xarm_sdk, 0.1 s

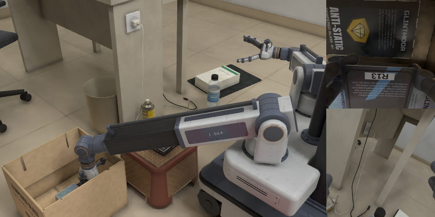R 528 -406 430, 93 38 -5, 36 -83 43, 126, tips 0 -75 146, 12 74 147, -12 74 147. L 586 529 88, 4 -1 -100, -100 -1 -4, 64, tips 0 44 145, 12 -36 146, -12 -37 146. Camera -342 1031 1172, 59 -58 -56, -71 -70 -1
right.set_servo_cartesian([527.6, -405.9, 430.4, 96.5, -64.1, 106.3])
right.set_gripper_position(850)
right.move_thumb(0.0, -74.9, 145.6)
right.move_index(11.5, 73.7, 146.7)
right.move_middle(-11.5, 73.7, 146.7)
left.set_servo_cartesian([585.9, 529.1, 88.4, -177.8, -0.4, -89.6])
left.set_gripper_position(431)
left.move_thumb(0.0, 44.4, 145.2)
left.move_index(11.5, -36.2, 146.3)
left.move_middle(-11.5, -36.9, 146.4)

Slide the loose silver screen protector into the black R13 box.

right.set_servo_cartesian([527.4, -406.1, 430.4, 96.4, -64.2, 106.4])
right.move_index(11.5, 73.6, 146.8)
right.move_middle(-11.5, 73.6, 146.8)
left.set_servo_cartesian([585.4, 528.7, 120.9, -177.8, -0.4, -89.6])
left.set_gripper_position(330)
left.move_thumb(0.0, 38.0, 145.2)
left.move_index(11.5, -31.0, 146.1)
left.move_middle(-11.5, -31.6, 146.3)
